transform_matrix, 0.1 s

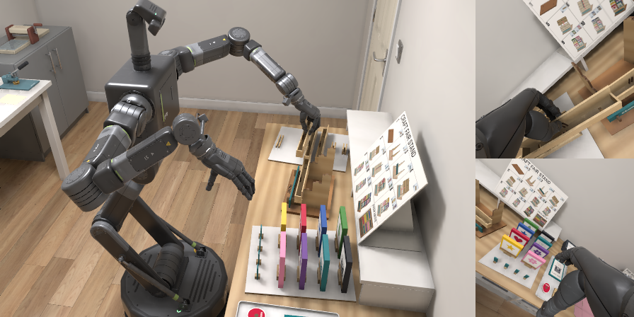R 376 -429 362, 0 0 -100, 100 1 0, 96, tips 15 -12 123, 21 106 124, 4 106 125, -13 107 122, -28 104 102. L 587 238 169, 1 0 -100, -99 12 -1, 0, tips 15 -39 124, 23 -53 126, 7 -53 125, -10 -41 57, -22 -41 51. Base. Camera 563 -1367 1128, -14 81 -57, 99 16 -1
right matrix: -0.006 1.000 0.000 0.376 1.000 0.006 0.001 -0.429 0.001 0.000 -1.000 0.362; gripper: 0.096; thumb: 0.015 -0.012 0.123; index: 0.021 0.106 0.124; middle: 0.004 0.106 0.125; ring: -0.013 0.107 0.122; little: -0.028 0.104 0.102
left matrix: -0.118 -0.993 0.007 0.587 -0.993 0.118 0.000 0.238 0.000 -0.007 -1.000 0.169; gripper: 0.000; thumb: 0.015 -0.039 0.124; index: 0.023 -0.053 0.126; middle: 0.007 -0.053 0.125; ring: -0.010 -0.041 0.057; little: -0.022 -0.041 0.051
base: 0.000 0.000 0.000

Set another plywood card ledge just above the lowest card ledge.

right matrix: -0.006 1.000 0.000 0.376 1.000 0.006 0.002 -0.429 0.002 0.000 -1.000 0.361
left matrix: -0.110 -0.994 0.013 0.594 -0.994 0.110 -0.006 0.171 0.005 -0.014 -1.000 0.187; thumb: 0.016 -0.051 0.120; index: 0.022 -0.047 0.123; middle: 0.006 -0.048 0.122; ring: -0.010 -0.042 0.056; little: -0.021 -0.041 0.051
base: 0.000 0.000 0.001
